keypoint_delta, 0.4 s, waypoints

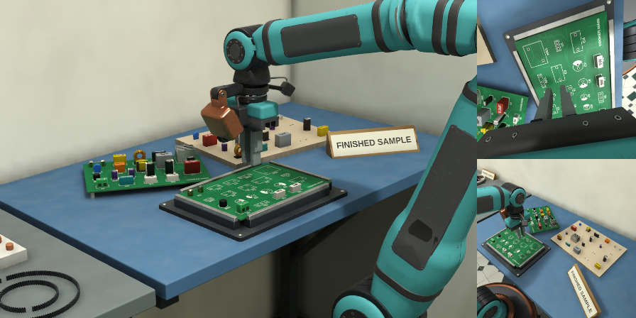R 19 521 1518, 0 100 -1, 67 0 -74, 15. Base. Camera 601, 0 33 95, 100 1 0

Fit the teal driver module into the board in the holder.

R519505681504500504501501501 B500500500
